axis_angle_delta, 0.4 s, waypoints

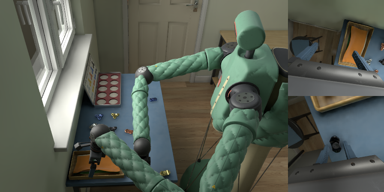R 531 354 25, 0 0 -100, 18 -98 0, 44. L 748 476 212, 26 5 -97, 20 -98 0, 110. Base. Camera 427 1175 1217, 10 -77 -63, -99 -14 2

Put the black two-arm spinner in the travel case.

right position: 0.0 0.0 -1.0; rotation: 0.67 -0.64 0.37 0.1
left position: 0.0 0.0 0.0
base: 0.0 0.0 0.0
